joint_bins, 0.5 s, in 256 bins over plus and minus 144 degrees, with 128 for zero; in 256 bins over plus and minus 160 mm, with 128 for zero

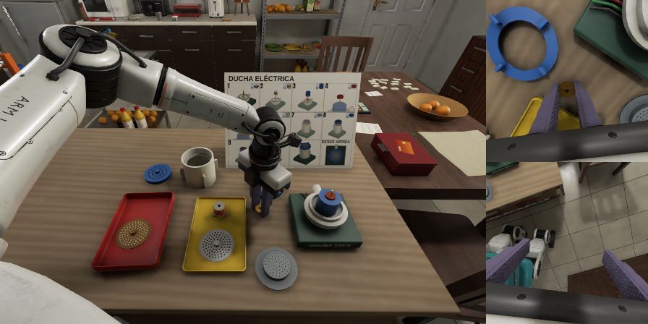R joints 7 137 24 105 -35 101 -152, 301 -322 404, 0 0 -100, 0 -100 0, 128. L joints 102 28 -124 88 -76 63 30, 504 168 15, 0 0 -100, -40 -92 0, 25. Torso joints 372. Base. Head 27 41. Camera 145 38 509, 67 34 -65, 45 -89 0

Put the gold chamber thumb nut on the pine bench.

128 128 128 128 128 128 128 255 128 128 128 128 128 128 128 76 128 128 128 128 128 128
